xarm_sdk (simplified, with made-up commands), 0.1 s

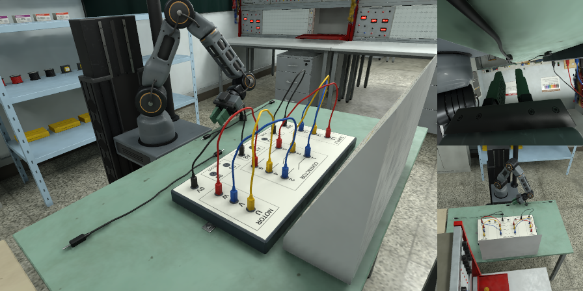R 285 111 54, -3 -85 -53, 100 -4 0, 22. Base. Camera 906 -589 431, -59 66 -46, 76 64 -5
arm.set_servo_cartesian([285.3, 110.9, 54.0, -179.9, 58.3, 88.0])
arm.set_gripper_position(198)
base.move(0.0, 0.0, 0.0)

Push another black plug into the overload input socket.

arm.set_servo_cartesian([284.1, 108.8, 50.1, -179.7, 60.0, 89.9])
